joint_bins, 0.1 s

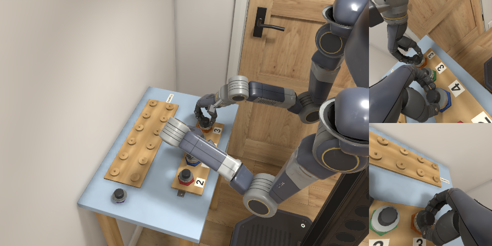R joints 26 5 -50 107 -23 -85 46, 441 -145 58, -1 0 -100, 91 -42 -1, 31, tips 14 24 124, 24 70 125, 6 69 126, -10 42 57, -22 42 52. L joints -8 26 -4 80 39 -99 -76, 443 23 63, 0 0 -100, 12 99 0, 30, tips 14 -25 124, 24 -70 125, 7 -70 125, -10 -42 56, -22 -42 51. Torso joints 647. Base. Camera 257 710 935, 21 -67 -72, -95 -30 0

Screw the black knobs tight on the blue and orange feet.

137 123 138 131 157 140 74 85 128 128 128 128 128 128 128 128 128 128 128 128 128 128 128 124 115 130 144 115 145 160 83 128 128 128 128 128 128 128 128 128 128 129 130 128 128 130 128 128 128 128
